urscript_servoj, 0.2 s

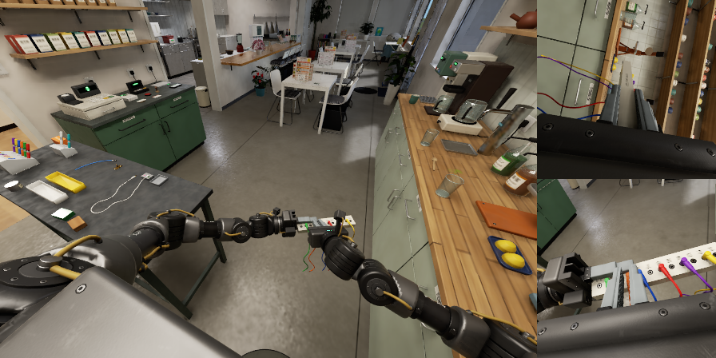R joints 47 18 -82 108 9 -64 -122, 561 38 169, 76 41 -50, 47 -88 -1, 10. L joints 40 32 -79 80 12 22 -40, 589 53 128, 48 -88 0, 0 0 100, 19. Torso joints 822. Head 24 41. Camera 127 34 726, 69 31 -66, 41 -91 0
servoj([0.8145, 0.3227, -1.4365, 1.8793, 0.1604, -1.1136, -2.1363]) # right
rq_move(232) # right
servoj([0.6960, 0.5642, -1.3802, 1.4039, 0.2080, 0.3759, -0.6899]) # left
rq_move(210) # left
set_torso([0.822])
set_head([0.4200, 0.7210])

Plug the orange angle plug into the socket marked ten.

servoj([0.8130, 0.3248, -1.4605, 1.8631, 0.1933, -1.0942, -2.1479]) # right
servoj([0.6936, 0.5637, -1.3786, 1.4032, 0.2114, 0.3802, -0.6893]) # left
rq_move(255) # left
